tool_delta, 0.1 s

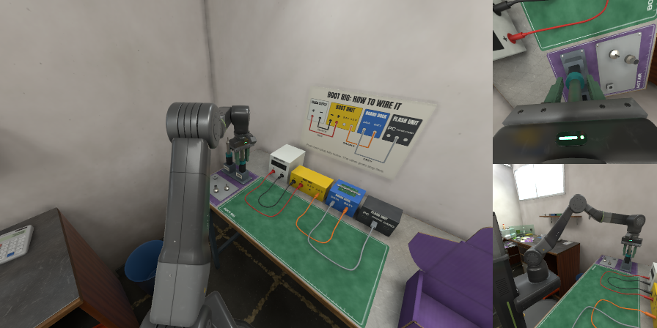R -20 476 728, 0 100 0, -79 0 -61, 45. Base. Head -36 34. Camera 587, 0 56 83, 100 0 0

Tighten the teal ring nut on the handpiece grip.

R501499500500499500500
